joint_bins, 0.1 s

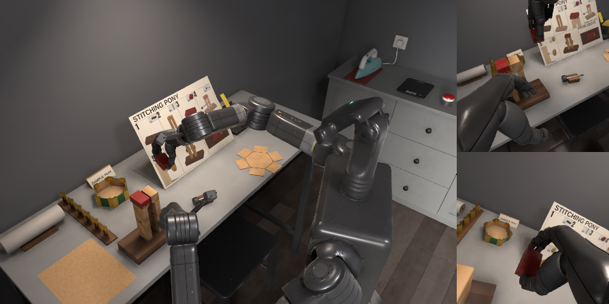R joints 95 25 -74 95 48 -104 93, 564 -107 234, 21 6 -98, 83 -54 14, 47, tips 15 15 124, 24 77 126, 6 77 125, -10 43 56, -22 42 51. L joints 55 39 -34 121 74 -82 43, 409 75 181, -14 -42 -89, -88 47 -8, 66, tips 15 -6 124, 24 -88 126, 6 -87 125, -10 -40 66, -21 -40 59. Torso joints 359. Base. Camera 83 727 1000, 24 -75 -61, -95 -31 0

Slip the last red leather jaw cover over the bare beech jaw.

132 117 126 121 130 130 125 85 128 128 128 128 128 128 128 128 128 128 128 128 128 128 128 129 128 128 128 129 128 129 176 128 128 128 128 128 128 128 128 128 128 128 128 128 128 128 127 128 128 128
